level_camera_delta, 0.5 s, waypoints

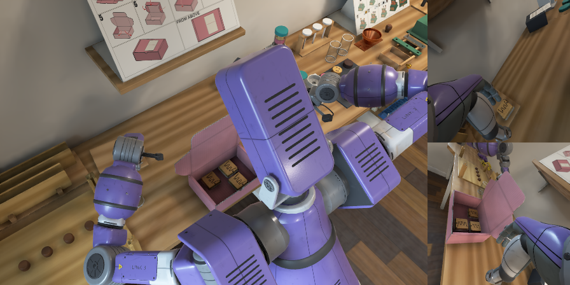R 234 943 750, -2 99 11, -100 -3 4, 58, tips 15 10 125, 21 83 126, 4 84 125, -12 84 122. L -225 991 652, -10 99 0, 10 1 -99, 55, tips 15 -11 125, 21 -81 125, 4 -81 125, -13 -82 121. Base. Camera 1121, 2 81 59, 100 -2 0

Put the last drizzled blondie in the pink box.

R500500500500500500501t500501500i500500500m500500500r500500500 L469559571501456501501t500501500i500498500m500498500r500498500 B500500500
